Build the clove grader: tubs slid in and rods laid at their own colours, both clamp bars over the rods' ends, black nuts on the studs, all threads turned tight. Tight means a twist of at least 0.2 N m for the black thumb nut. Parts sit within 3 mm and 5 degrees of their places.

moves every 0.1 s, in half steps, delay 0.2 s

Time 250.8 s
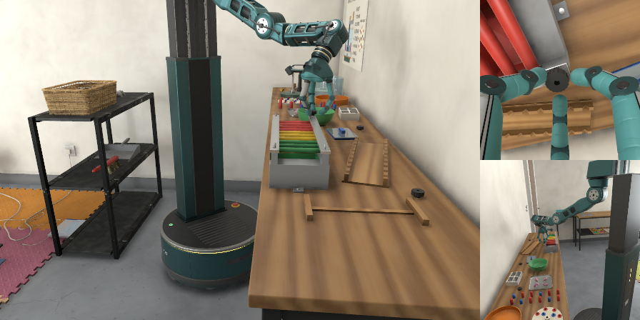C519 R560559537500600500582500558034t500472653i521512652m479512652e527497593

R514502540500488500500t500506498
R494500519501488498500t500509497
R465500491501488498500t500512497
R465502465500488500500t500510497
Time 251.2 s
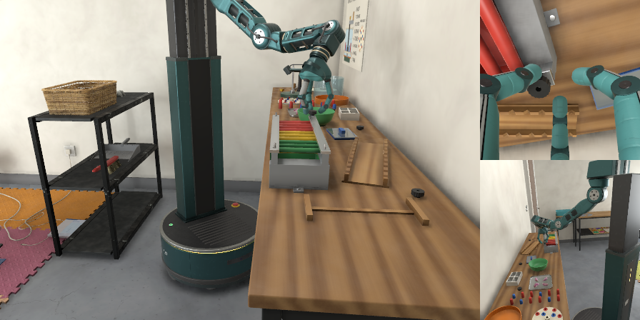C519 R559559543500600500576500564035t500471653i521512652m479512652e524506599

R480502453502488501500t500501500i501500500
R472500459500488500500t500497501
R456502475500490500500t500495502
R484502478500490500500t500497501m507496498
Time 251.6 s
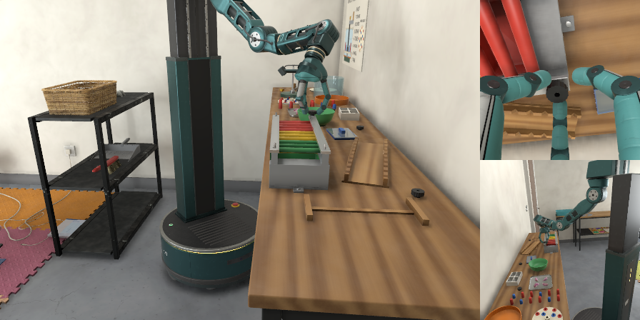C519 R554559536500600500570500572036t500478651i522513652m472516654e520506596

R527502475499490502500m511493497
R553498492499488502500m509495497
R554500516500488500500t500499500m502499499
R551502506499488497500m498501500
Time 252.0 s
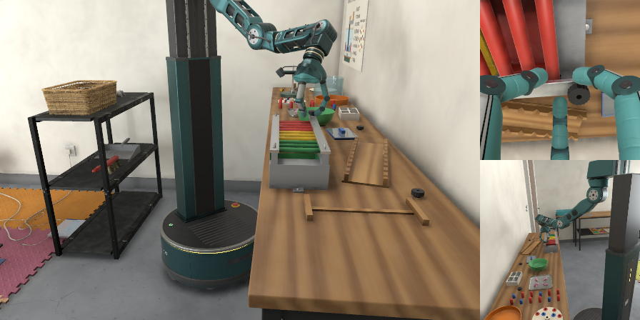C519 R556559532499600501563500578034t500475652i525515653m480511651e523501593

R546500483499488497500m497502501
R527500496498490499500i492495498
R508500526498492499500i488493496
R485502544500490500500i488493496
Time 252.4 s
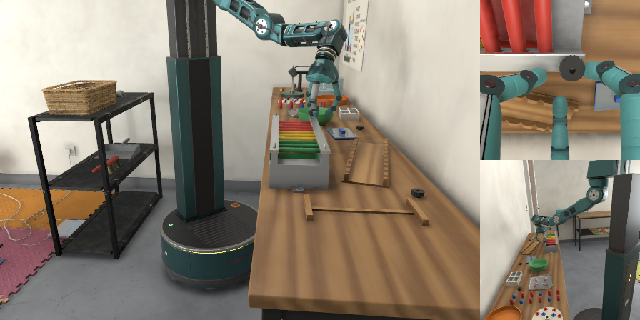C519 R564559533500600500557500582040t500475652i529517654m478513652e527496593

R465500535501490498500i497498499
R461500529501488498500i501501501
R473502542502488501500i503502501
R487502538502490501500t500506499
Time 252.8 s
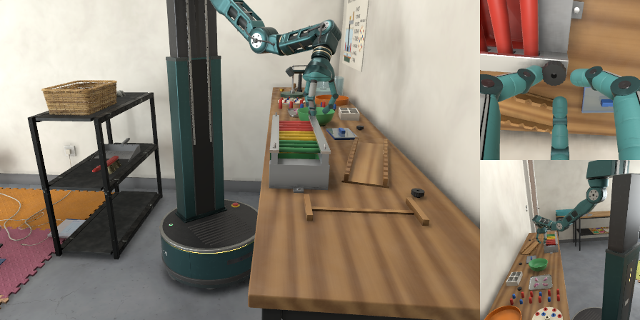C519 R559559539501600499550500586037t500469653i520512651m478513652e520510600

R476502503502488501500t500509498
R471502467500488500500t500510497
R489502450500488500500t500505498
R500500449500488500500t500499500
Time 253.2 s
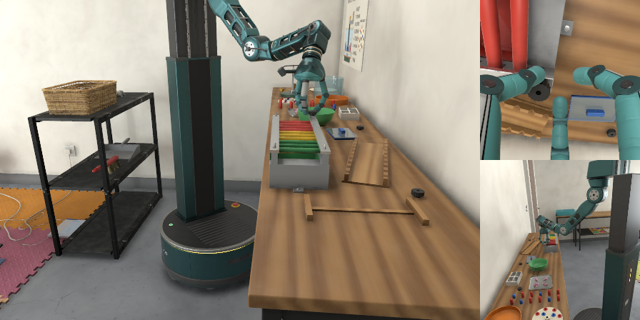C519 R554559540500600500543500590034t500475652i522513652m478513652e516515602

R482500454499490502500t500497501
R475502466499490502500m506497498
R511502479500492500500m509495498
R543500498500492500500m511494497
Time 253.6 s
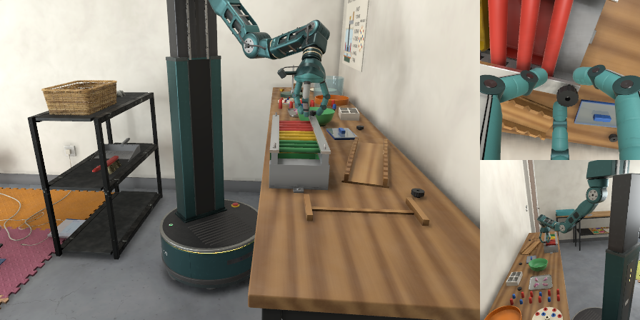C519 R553560531500600500534500594040t500474652i522513652m471517654e515511597

R547498522
R541500528m501500500
R547500509i498499500m498501501
R540500499i495497499
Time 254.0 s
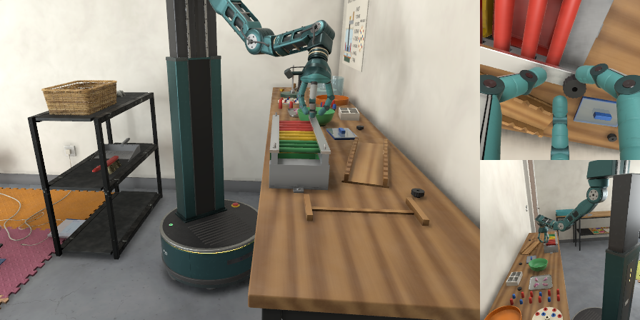C519 R560560534499600500531500595037t500474652i527516653m480512652e520508598

R512500521i491495498
R481502538i488493497
R456502530
R456498519i499499500
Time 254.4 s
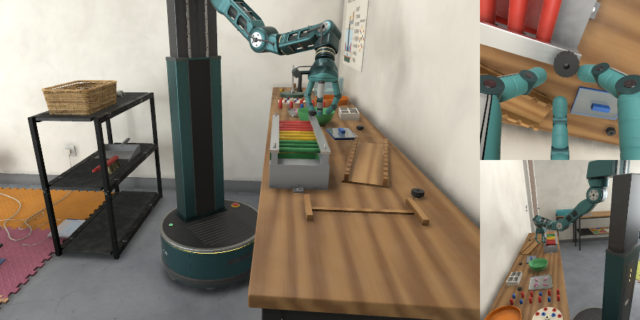C519 R562560539501600499531500595036t500472653i522513652m478513652e520510601

R468502534i502501500
R482502534t500506499
R478502501t500509498
R478502463502498501500t500510497
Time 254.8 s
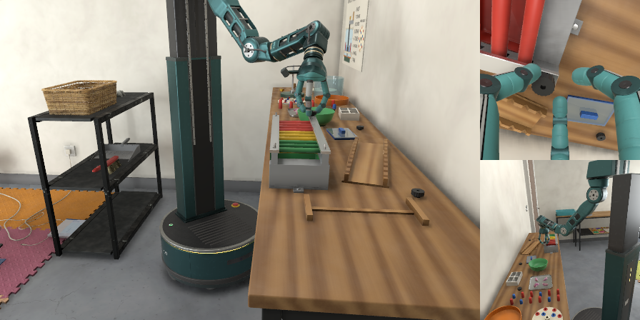C519 R555560543500600500531500595038t500469654i522513652m478513652e515517605

R497500446502496501500t500505498
R506500451500492500500t500499500
R484500454498490499500
R480502466500490500500t500497501m505497498
